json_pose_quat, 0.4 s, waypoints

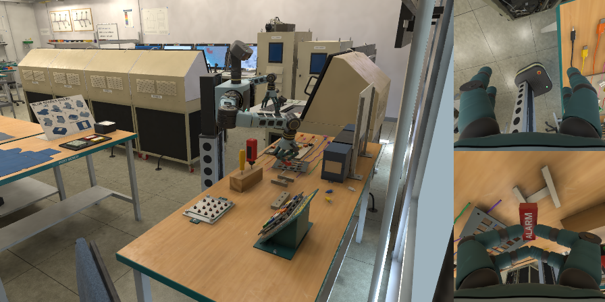R 386 -351 109, -12 18 -98, -79 -61 -1, 11, tips 19 -14 109, 19 13 109, -19 5 108, -19 -5 108. L 202 470 197, 0 0 -100, 86 -50 0, 112, tips 19 66 131, 19 -66 131, -19 -66 131, -19 66 131. Base. Camera 498 -1830 703, -25 90 -35, 96 26 -1
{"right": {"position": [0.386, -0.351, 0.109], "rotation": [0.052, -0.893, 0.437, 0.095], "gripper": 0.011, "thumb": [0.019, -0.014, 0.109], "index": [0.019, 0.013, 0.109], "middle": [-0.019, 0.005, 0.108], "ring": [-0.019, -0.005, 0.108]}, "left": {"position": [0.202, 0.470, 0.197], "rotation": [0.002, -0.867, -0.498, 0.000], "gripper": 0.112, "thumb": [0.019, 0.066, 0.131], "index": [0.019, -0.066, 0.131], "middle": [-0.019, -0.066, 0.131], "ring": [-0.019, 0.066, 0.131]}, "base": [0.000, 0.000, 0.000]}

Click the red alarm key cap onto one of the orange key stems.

{"right": {"position": [0.320, -0.491, 0.107], "rotation": [0.063, -0.803, 0.587, 0.085], "gripper": 0.000, "thumb": [0.019, -0.007, 0.104], "index": [0.019, 0.003, 0.101], "middle": [-0.019, -0.003, 0.101], "ring": [-0.019, 0.003, 0.101]}, "left": {"position": [0.201, 0.470, 0.197], "rotation": [0.001, -0.867, -0.498, -0.001]}}
